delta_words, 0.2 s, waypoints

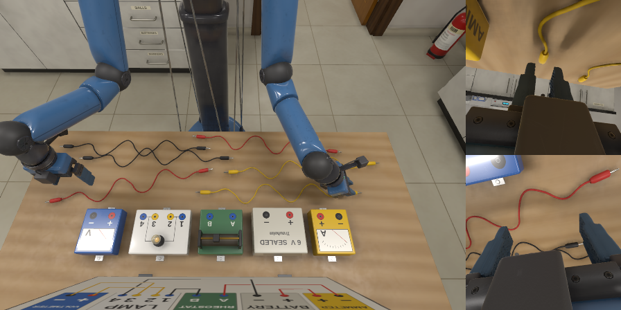R -469 658 280, 0 100 0, -100 0 1, 94. L 375 730 282, 68 73 0, 0 0 100, 23. Base. Camera 1577, 0 88 48, 100 0 0

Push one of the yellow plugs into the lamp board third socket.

R right 0 L right 17 down 19 near 1 tipaway 0 B500500500
